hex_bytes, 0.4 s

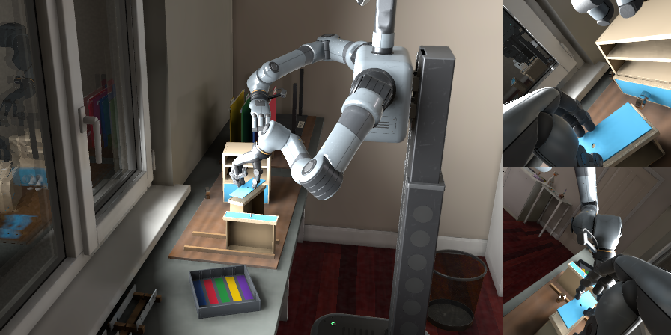R 46 692 1997, 0 97 -26, 0 -26 -97, 72, tips 17 3 124, 28 91 125, 6 91 125, -13 40 66. L -10 805 1865, 0 100 1, 88 1 -48, 32, tips 16 -21 124, 25 -69 125, 6 -71 125, -13 -42 57. Base. Camera 967, 0 37 93, 100 -1 0

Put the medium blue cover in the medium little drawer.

8008008008008008004208008008008008008008008008008008008008137E588A8017FF7C7D11800800800800800800800800800800800800800800800
